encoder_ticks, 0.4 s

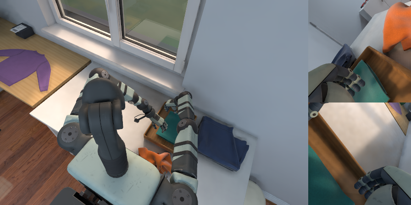R joints 86 -12 47 24 33 -49 -113, 604 23 62, 5 -18 -98, 1 98 -18, 38, tips 13 14 104, 17 65 105, 4 65 105, -11 66 102. L joints 101 25 36 97 -8 -18 -101, 447 25 59, 0 -22 -98, 0 98 -22, 39, tips 13 -14 105, 17 -65 106, 3 -66 106, -10 -66 102. Torso joints 747. Base. Camera -53 -147 1028, 55 25 -80, 49 -87 7
3028,1914,2580,2316,2427,1487,759,38,13,14,104,17,65,105,4,65,105,-11,66,102,3194,2338,2457,3157,1953,1840,897,39,13,-14,105,17,-65,106,3,-66,106,-10,-66,102,747,0,0,2048

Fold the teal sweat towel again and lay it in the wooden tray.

2979,1886,2497,2237,2337,1429,831,38,12,14,104,17,65,105,4,65,105,-11,65,102,3165,2325,2455,3126,1941,1838,890,39,13,-14,105,18,-64,106,3,-65,106,-10,-66,102,747,0,0,2048
